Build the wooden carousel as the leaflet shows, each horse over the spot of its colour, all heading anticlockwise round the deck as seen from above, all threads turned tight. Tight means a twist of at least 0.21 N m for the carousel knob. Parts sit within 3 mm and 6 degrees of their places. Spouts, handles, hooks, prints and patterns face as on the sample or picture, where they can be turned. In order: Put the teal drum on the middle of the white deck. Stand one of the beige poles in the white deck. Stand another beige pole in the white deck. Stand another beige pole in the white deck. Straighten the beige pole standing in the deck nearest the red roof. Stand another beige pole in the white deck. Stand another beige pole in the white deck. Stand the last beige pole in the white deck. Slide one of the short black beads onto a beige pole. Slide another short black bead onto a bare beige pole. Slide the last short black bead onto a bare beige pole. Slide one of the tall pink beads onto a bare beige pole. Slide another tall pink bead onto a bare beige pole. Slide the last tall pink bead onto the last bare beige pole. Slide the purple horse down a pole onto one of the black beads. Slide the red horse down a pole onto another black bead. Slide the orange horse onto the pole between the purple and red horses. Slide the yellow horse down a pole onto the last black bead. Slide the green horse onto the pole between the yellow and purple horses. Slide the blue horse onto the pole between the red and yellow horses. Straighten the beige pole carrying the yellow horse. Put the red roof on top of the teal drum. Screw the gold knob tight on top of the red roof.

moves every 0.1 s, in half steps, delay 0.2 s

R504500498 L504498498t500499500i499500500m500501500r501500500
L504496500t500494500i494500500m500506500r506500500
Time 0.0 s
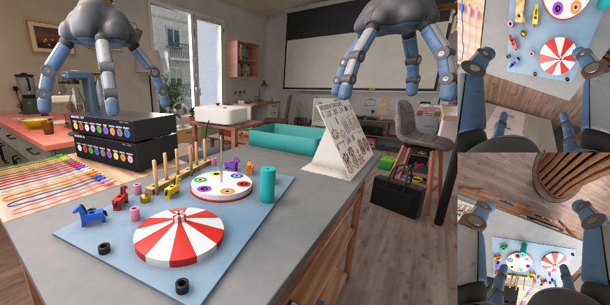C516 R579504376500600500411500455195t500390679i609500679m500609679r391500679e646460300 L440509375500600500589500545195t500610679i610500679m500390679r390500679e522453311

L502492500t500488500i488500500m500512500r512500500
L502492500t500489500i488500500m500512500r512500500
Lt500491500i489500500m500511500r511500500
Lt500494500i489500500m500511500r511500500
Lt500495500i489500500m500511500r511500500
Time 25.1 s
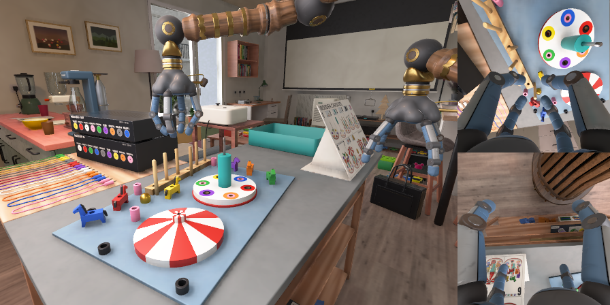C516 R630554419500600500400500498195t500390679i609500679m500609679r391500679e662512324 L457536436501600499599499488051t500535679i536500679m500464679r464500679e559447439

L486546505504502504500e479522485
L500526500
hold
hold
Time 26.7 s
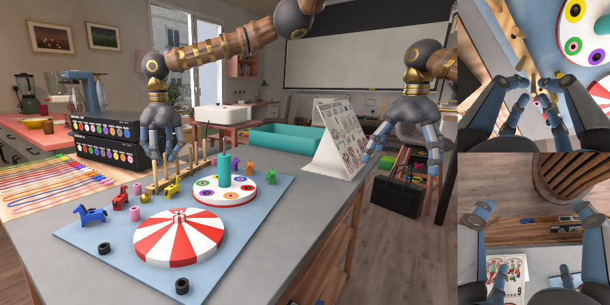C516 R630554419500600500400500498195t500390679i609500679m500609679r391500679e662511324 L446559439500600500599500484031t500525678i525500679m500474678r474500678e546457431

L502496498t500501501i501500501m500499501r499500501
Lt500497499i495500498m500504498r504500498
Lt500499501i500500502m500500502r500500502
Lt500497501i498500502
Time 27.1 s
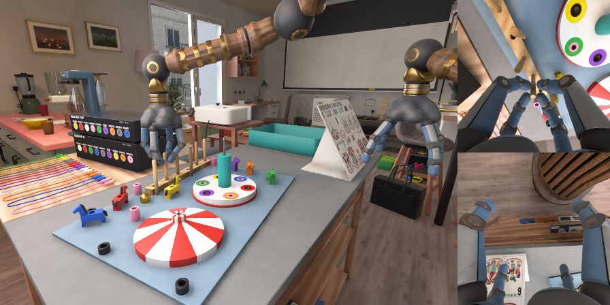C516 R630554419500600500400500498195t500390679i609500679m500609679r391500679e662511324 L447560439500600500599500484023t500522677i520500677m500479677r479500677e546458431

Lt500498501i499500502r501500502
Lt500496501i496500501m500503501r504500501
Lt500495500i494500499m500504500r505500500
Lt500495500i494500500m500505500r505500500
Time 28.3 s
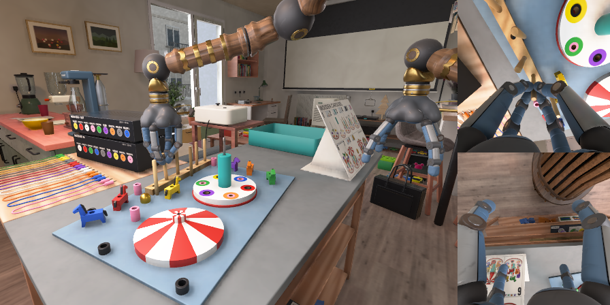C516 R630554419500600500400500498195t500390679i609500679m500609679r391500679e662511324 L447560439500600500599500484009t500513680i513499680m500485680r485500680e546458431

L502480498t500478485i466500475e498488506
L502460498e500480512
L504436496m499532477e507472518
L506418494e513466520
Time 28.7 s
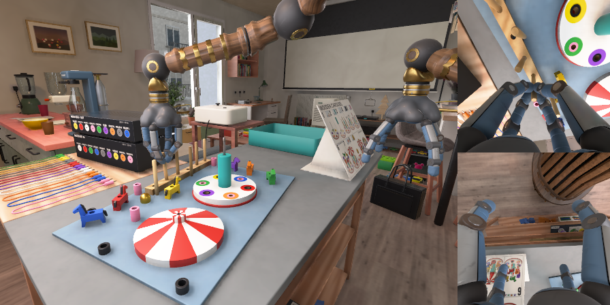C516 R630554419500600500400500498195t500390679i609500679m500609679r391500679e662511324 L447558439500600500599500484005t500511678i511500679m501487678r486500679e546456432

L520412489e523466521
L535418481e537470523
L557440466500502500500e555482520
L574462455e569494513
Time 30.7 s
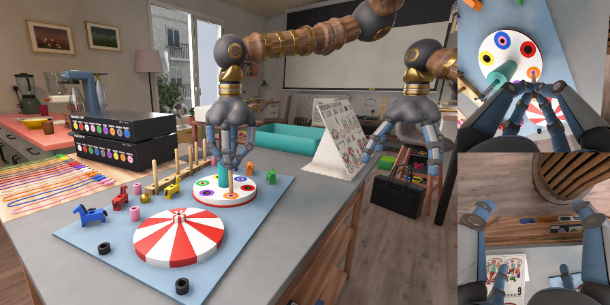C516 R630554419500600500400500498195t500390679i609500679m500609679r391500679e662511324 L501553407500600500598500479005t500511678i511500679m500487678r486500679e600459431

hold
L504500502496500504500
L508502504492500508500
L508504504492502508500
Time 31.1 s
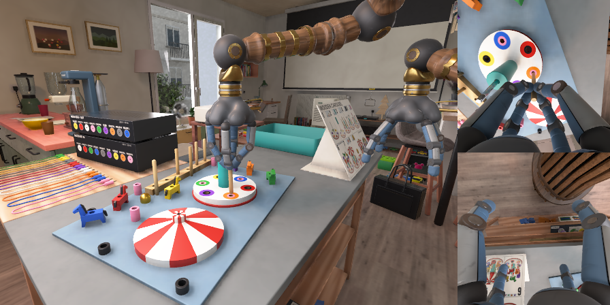C516 R630554419500600500400500498195t500390679i609500679m500609679r391500679e662511324 L501553407500600500598500479005t500511678i511500679m500487678r486500679e600459431

L506506502
L502508498
L502510498
hold
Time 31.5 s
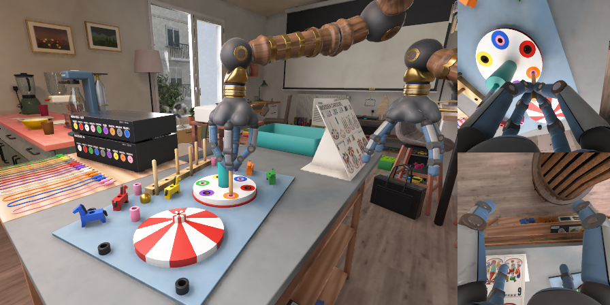C516 R630554419500600500400500498195t500390679i609500679m500609679r391500679e662511324 L502554408495600495598503478005t500511678i511500679m500487678r486500679e605459429

L502500498
Li466501475m498531477r535499474
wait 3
L502506498
L502512498
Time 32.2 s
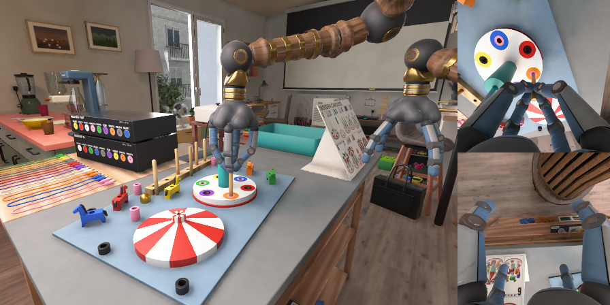C516 R630554419500600500400500498195t500390679i609500679m500609679r391500679e662511324 L502556408496600496598503478005t500511678i511500679m500487678r486500679e605460429

L502514498
L504516498
L504520500
L502518500
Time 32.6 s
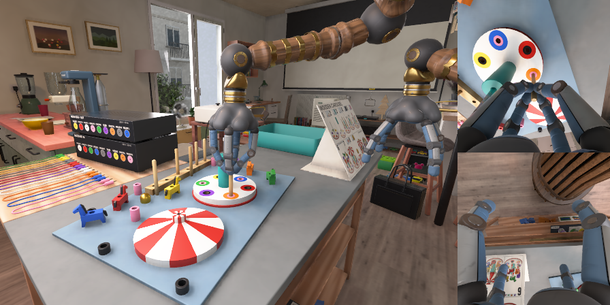C516 R630554419500600500400500498195t500390679i609500679m500609679r391500679e662511324 L502557408495600496598504479005t500511678i511500679m500487678r486500679e604461429

L502512498
Li466500474m500532476r534500475
hold
hold
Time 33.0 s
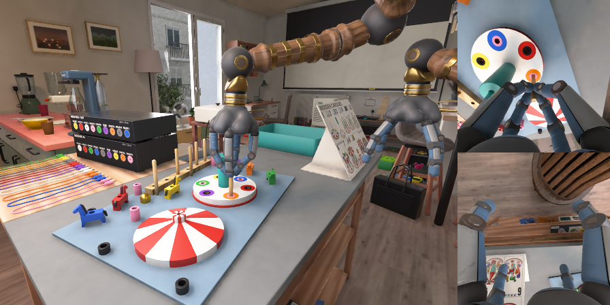C516 R630554419500600500400500498195t500390679i609500679m500609679r391500679e662511324 L502559408495600496598504479005t500511678i511500679m500487678r486500679e605462428

L502508500t500489493i482500489m500517490r518500489
L502506500t500499500i500500501m500501500r501500500
L502504498t500501500i501500500m500499500r499500500
L502502498t500502500i501500500m500499500r499500500
L502498498t500502499i501500499m500499499r499500499
L502492498t500503499i502500499m500498499r498500499
L502478498t500509500i511500499m499491499r492500499
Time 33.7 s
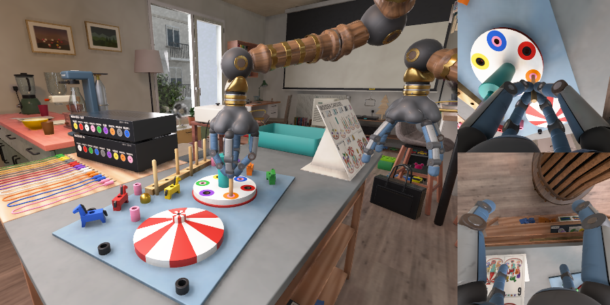C516 R630554419500600500400500498195t500390679i609500679m500609679r391500679e662512324 L503559408495600495598503479009t500513679i513499680m501484679r484500680e605462428

L502460500t500509501i512500499m499490500r491500499
L500438500i509501500m500493501r494500500e505472516
L496420498m500498501e501466520
L480416501e483466525
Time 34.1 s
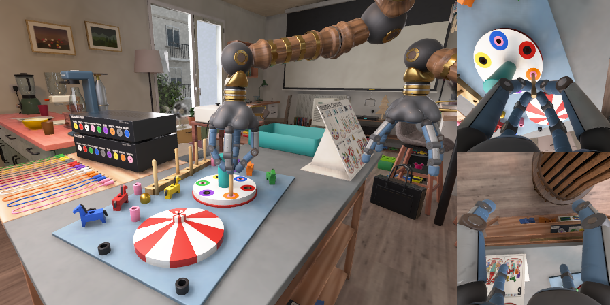C516 R630554419500600500400500498195t500390679i609500679m500609679r391500679e662511324 L502555408495600496598504478023t500521678i520499678m500478678r478500678e605460429

L458426506e459470528
L432454513502500498500
L415482515
L405506516502500498500
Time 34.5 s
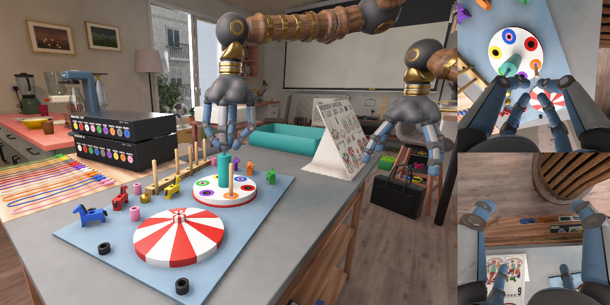C516 R630554419500600500400500498195t500390679i609500679m500609679r391500679e662512324 L498538409495600496598504478028t500523679i524500678m500476679r476500679e601453434

L405516518502500498500e398506508
L407520517504498498500e398502504
L407520517e402504498
L407522517504500500500e404506492
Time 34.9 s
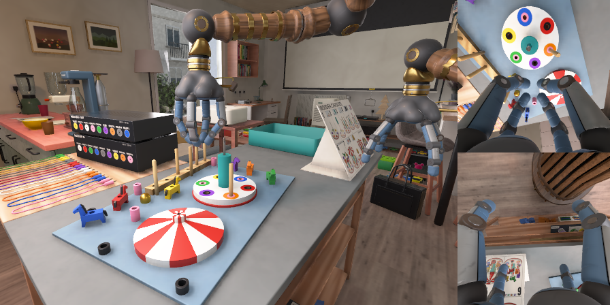C516 R630554419500600500400500498195t500390679i609500679m500609679r391500679e662511324 L480537413497600496598502478028t500523679i524500678m500476679r476500679e580454437

L409522517e405504488
L417524515504500500500e413502485
L426524515e423504481
L446524510e443508482
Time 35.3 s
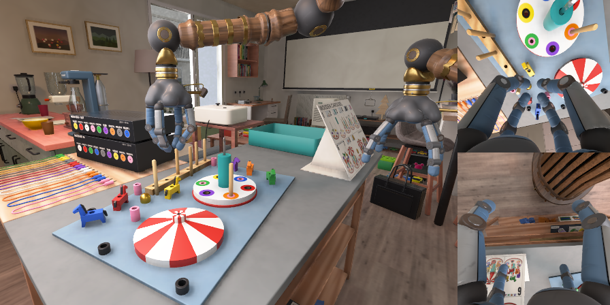C516 R630554419500600500400500498195t500390679i609500679m500609679r391500679e662511324 L457543417500600498598500479028t500523679i524500678m500476679r476500679e558454436

L468524505
L488514502
hold
L504498500
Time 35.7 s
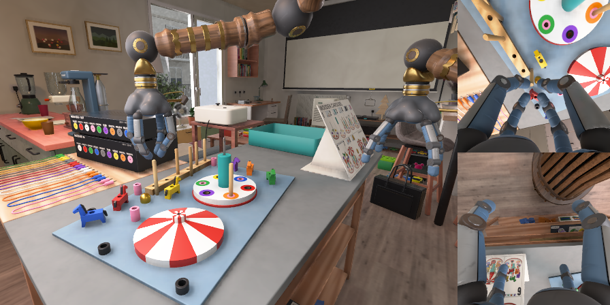C516 R630554419500600500400500498195t500390679i609500679m500609679r391500679e662512324 L444548420501600499598499479028t500523679i524500678m500476679r476500679e545455432

hold
L502498498502500500500
hold
L502504498
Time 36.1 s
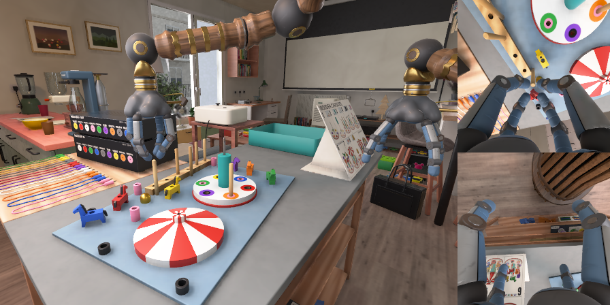C516 R630554419500600500400500498195t500390679i609500679m500609679r391500679e662512324 L444549420500600499598500479028t500523679i524500678m500476679r476500679e545456432

L502516498
L502528498
L502536498
L502536498
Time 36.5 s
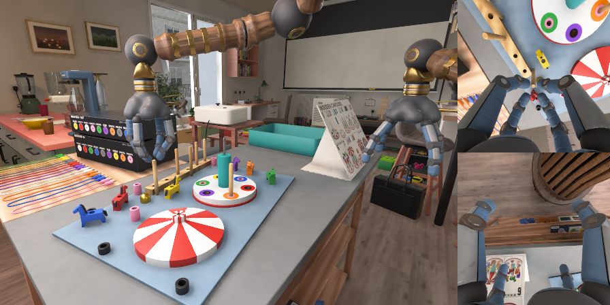C516 R630554419500600500400500498195t500390679i609500679m500609679r391500679e662512324 L443551420500600500598500479028t500523679i524500678m500476679r476500679e544457431

L502528498
L502514498e494502496
hold
hold
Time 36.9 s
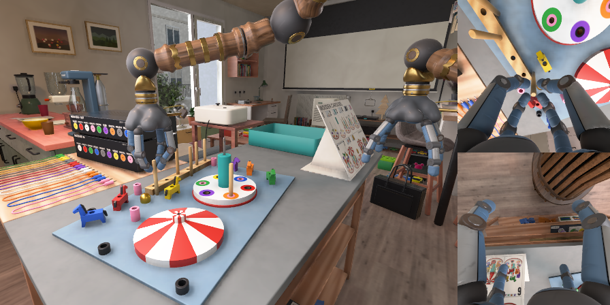C516 R630554419500600500400500498195t500390679i609500679m500609679r391500679e662512324 L443559420500600500598500479028t500523679i524500678m500476679r476500679e543460429

hold
hold
L502498498t500495500i496500500m500504500r504500500
hold
Lt500495500m500505500r505500500
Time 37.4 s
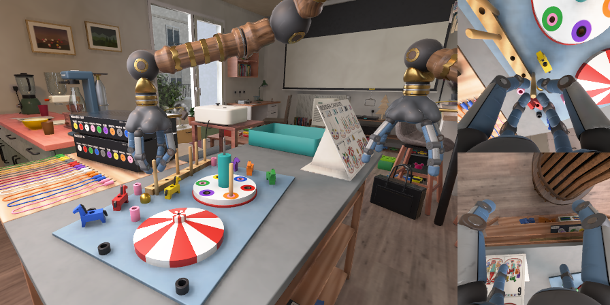C516 R630554419500600500400500498195t500390679i609500679m500609679r391500679e662512324 L443560420500600500598500479028t500523679i524500678m500476679r476500679e543460429

Lt500495500i496500500m500505500r505500500
Lt500495500i496500500m500505500r505500500
Lt500495500i496500500m500505500r505500500
Lt500495500i495500500m500505500r505500500
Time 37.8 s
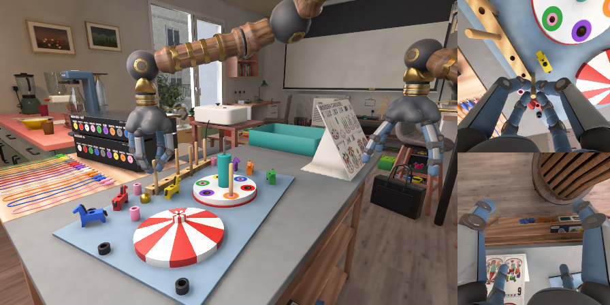C516 R630554419500600500400500498195t500390679i609500679m500609679r391500679e662512324 L443560420500600500598500479016t500517679i520500679m500481679r481500679e543460429

Lt500495500i495500500m500505500r505500500
Lt500500499i500499500m500501500r505500500
Lt500501499i501500500m500500499r506500500
Li501500499r504500499
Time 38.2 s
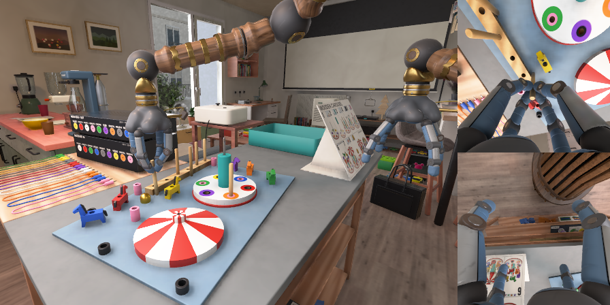C516 R630554419500600500400500498195t500390679i609500679m500609679r391500679e662512324 L443560420500600500598500479008t500512680i516500680m500484680r486500679e543460429

Lt500489495i485500493m500516492r513500492
Lt500480489i472500483m500528483r525500482
Lt500474484i464500475m500536475r533500474
L502488498r532499475
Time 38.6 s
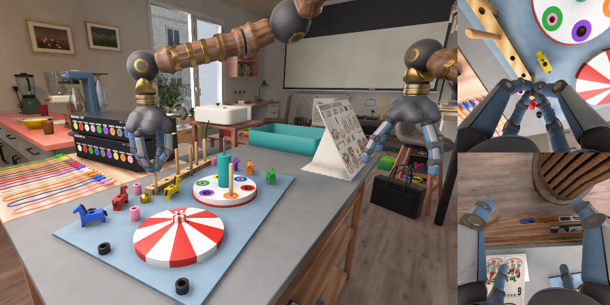C516 R630554419500600500400500498195t500390679i609500679m500609679r391500679e662512324 L443560420500600500598500479006t500512678i516500679m500486679r490501679e543460429

L502472498
L504450500t500477485m501535474
L506428498r530499476
L526426493e525470523
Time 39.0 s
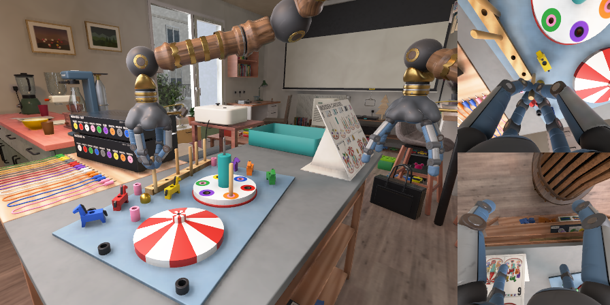C516 R630554419500600500400500498195t500390679i609500679m500609679r391500679e662512324 L443557420500600500598500479004t500510678i515500679m499486679r491501678e544459429

L560446486e551478524
L583472483e575494519
L597494478e585506513
L601504476i465501474m502535474r529498477e586510507
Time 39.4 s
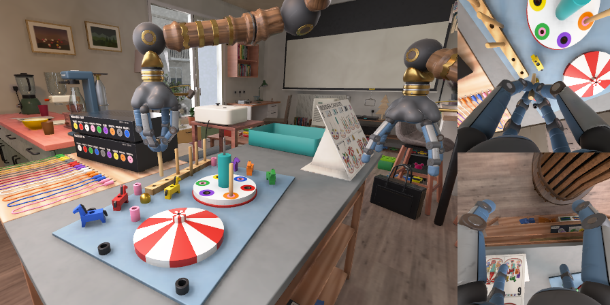C516 R630554419500600500400500498195t500390679i609500679m500609679r391500679e662511324 L452543419499600501598501479004t500510678i515500679m499486679r491501678e551454434

L599508476e586510503
L591516479e580510497
L579528481e568514491
L557536484e546516490
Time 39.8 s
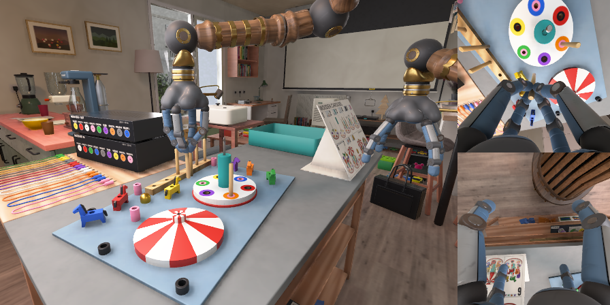C516 R630554419500600500400500498195t500390679i609500679m500609679r391500679e662512324 L473544415499600501598501479004t500510678i515500679m499486679r491501678e571455436

L532538491t500477484r529498478
L512528498
L504512498
hold
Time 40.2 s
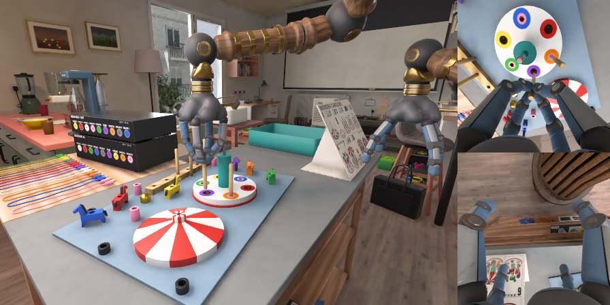C516 R630554419500600500400500498195t500390679i609500679m500609679r391500679e662512324 L483552412500600500598500479004t500510678i515500679m499486679r491501678e582459434

hold
Lr528498479
L504500498502500502500
L506502496508500504500
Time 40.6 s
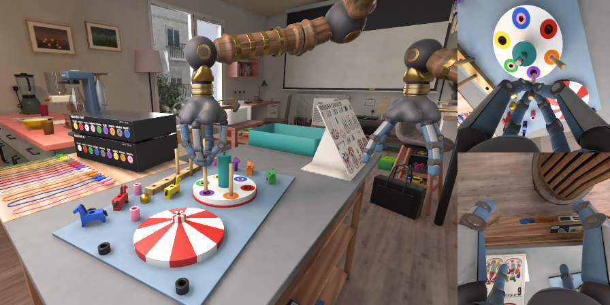C516 R630554419500600500400500498195t500390679i609500679m500609679r391500679e662512324 L483553412500600500598500479004t500510678i515500679m499486679r491500678e582459434

L508504494510500504500
L506506496
L504508498502500502500i464500474m502536473r528497480
L502510498
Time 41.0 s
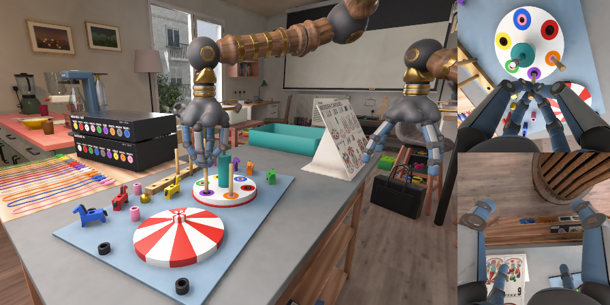C516 R630554419500600500400500498195t500390679i609500679m500609679r391500679e662512324 L484554412498600505598503479004t500510678i515500679m499486679r491500678e583460434

L502506498
L502502498
hold
hold
L502508498
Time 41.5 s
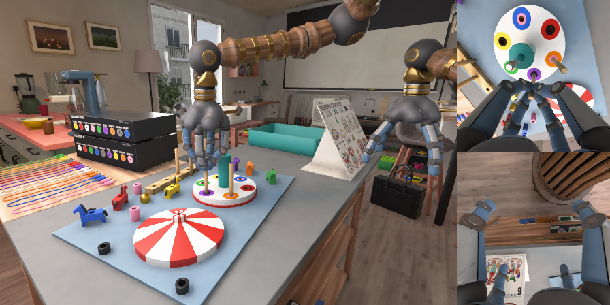C516 R630554419500600500400500498195t500390679i609500679m500609679r391500679e662512324 L484556412497600505598504479004t500510678i515500679m499486679r491500678e584461433

L502518498
L504522498r527497480
L504522498
L502516498
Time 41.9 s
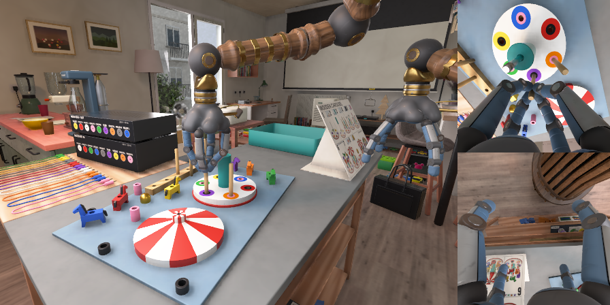C516 R630554419500600500400500498195t500390679i609500679m500609679r391500679e662512324 L484558412497600505598504479004t500510678i515500679m499486679r491500678e584462433

L502510498i466501476m501535475r531500476
hold
hold
L502508498t500489493i481501489m504518489r516500489
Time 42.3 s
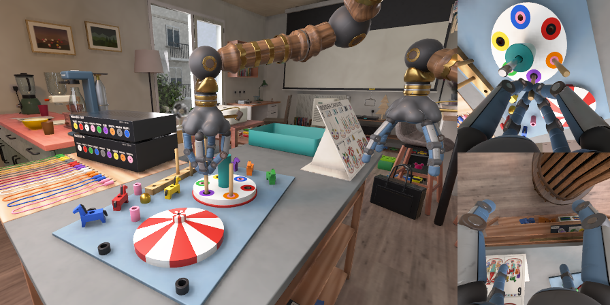C516 R630554419500600500400500498195t500390679i609500679m500609679r391500679e662512324 L484559412497600506598504479004t500509678i515499679m498486679r491500677e584463432

L502502498t500502501i501497500m504498501r499501501
L500494500t500508502i508496502m504494501r493501502
L500492502t500513501i512496501m504489500r488500501
L502492500t500512500i510496500r488500500
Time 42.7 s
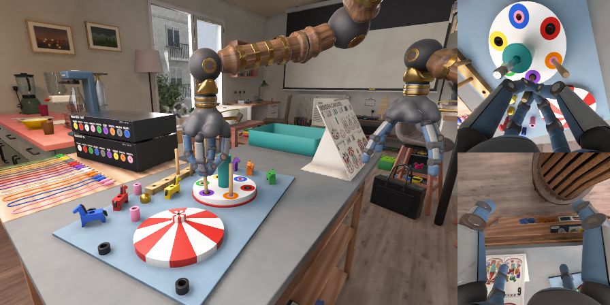C516 R630554419500600500400500498195t500390679i609500679m500609679r391500679e662512324 L484560411498600505598504479004t500510678i514504678m496486679r490500678e584463432

L502490498i509497500m504492500e496490506
L502478498t500504501i504499500m502496500r494500501
L500462500i499500501
L492442512i498500500m499500500
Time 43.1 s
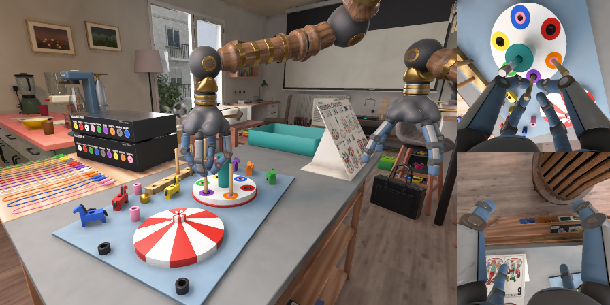C516 R630554419500600500400500498195t500390679i609500679m500609679r391500679e662512324 L484558412497600505598504479026t500522678i526500679m500476679r478500678e584462432

L481434527
L464454549498498498500e467466519
L449480570496496498500m500501500
L441496578496496498500
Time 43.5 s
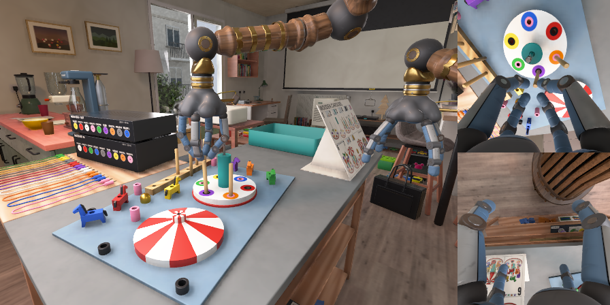C516 R630554419500600500400500498195t500390679i609500679m500609679r391500679e662512324 L482548415497600505598504479028t500523679i525500679m500475679r477500679e583457435

L441500580498496498500
L441498580e438482506
L443498578498498500500e436482504
L445500576e436488498
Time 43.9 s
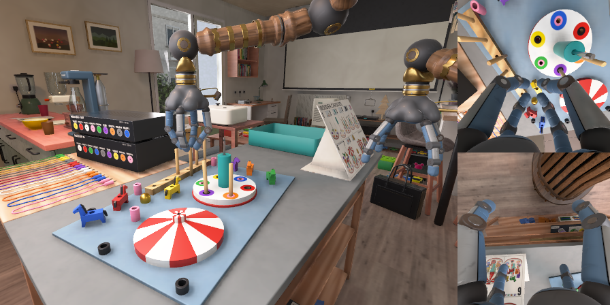C516 R630554420500600500400500498195t500390679i609500679m500609679r391500679e662512324 L468546434500600502598501482028t500523679i524500679m500476679r477500679e571453438

L451504570498498500500e438496492
L464512549e450502490
L481520527502498502500e468502493
L494512510e486502497
